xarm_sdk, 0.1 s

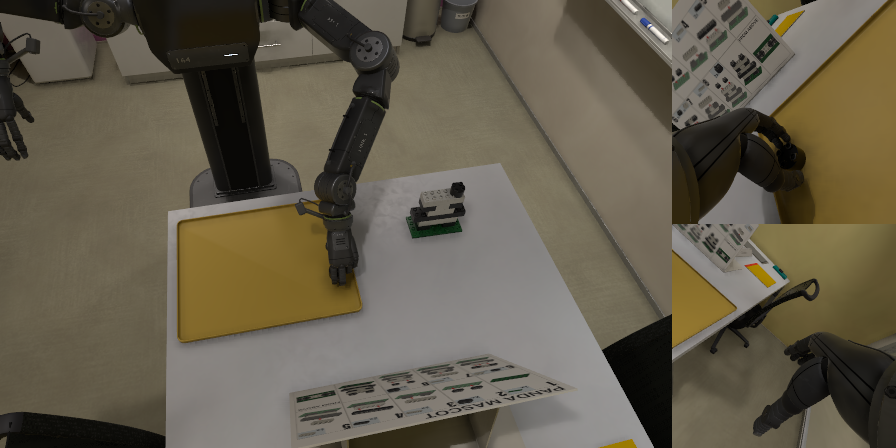R 409 -352 1057, 0 0 -100, 100 0 0, 81, tips 13 -10 103, 18 89 104, 3 90 105, -11 90 102, -24 88 86. L 659 214 773, 0 0 -100, -100 4 0, 39, tips 13 -13 104, 19 -65 105, 5 -65 105, -8 -34 55, -18 -33 50. Base. Camera 1183 98 1709, -57 12 -81, 20 98 1
right.set_servo_cartesian([408.8, -352.5, 1057.3, -179.9, -0.1, 90.0])
right.set_gripper_position(850)
right.move_thumb(12.6, -10.4, 103.3)
right.move_index(17.7, 89.0, 104.3)
right.move_middle(3.3, 89.6, 105.3)
right.move_ring(-10.5, 89.9, 102.2)
right.move_little(-23.7, 87.9, 85.7)
left.set_servo_cartesian([659.2, 214.4, 773.1, 179.9, 0.1, -92.3])
left.set_gripper_position(416)
left.move_thumb(12.7, -13.0, 104.2)
left.move_index(19.4, -65.2, 105.4)
left.move_middle(4.7, -64.9, 104.7)
left.move_ring(-8.3, -34.1, 55.2)
left.move_little(-17.9, -33.2, 49.9)
base.move(0.0, 0.0, 0.0)

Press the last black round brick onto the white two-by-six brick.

right.set_servo_cartesian([408.7, -352.5, 1057.3, -179.9, 0.0, 90.0])
right.move_thumb(12.5, -10.3, 103.3)
right.move_index(17.8, 89.0, 104.3)
right.move_ring(-10.6, 89.9, 102.2)
left.set_servo_cartesian([658.4, 215.2, 772.0, 179.9, 0.1, -92.3])
left.set_gripper_position(414)
left.move_thumb(12.8, -13.0, 104.2)
left.move_index(19.4, -65.3, 105.4)
left.move_ring(-8.3, -34.0, 54.7)
left.move_little(-17.6, -33.2, 49.6)
base.move(-0.1, 0.1, 0.0)
